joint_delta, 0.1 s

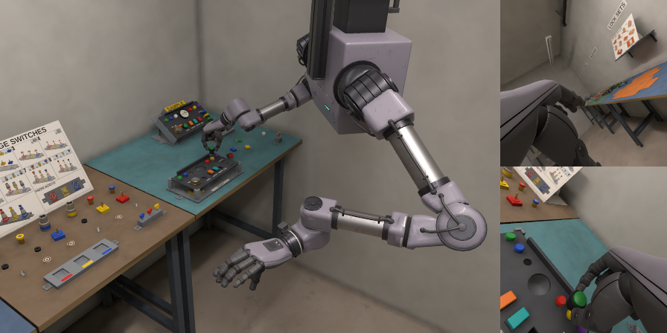R joints -31 47 109 2 -48 62, 357 -520 125, 4 -8 -100, 88 -47 7, 11, tips 14 28 124, 22 63 125, 5 45 63, -12 42 56, -28 40 51. L joints -38 49 136 141 53 -96, 378 373 227, 60 22 -77, -72 -26 -64, 96, tips 15 12 123, 26 -105 124, 5 -106 125, -16 -106 122, -40 -102 103. Torso joints 605. Base. Camera 487 1156 981, -15 -86 -49, -99 17 1

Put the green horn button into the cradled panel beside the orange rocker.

R554395519489476420489t504517495i499485495m500500500r500500500l500500500 L500502500501500502500 B500500500
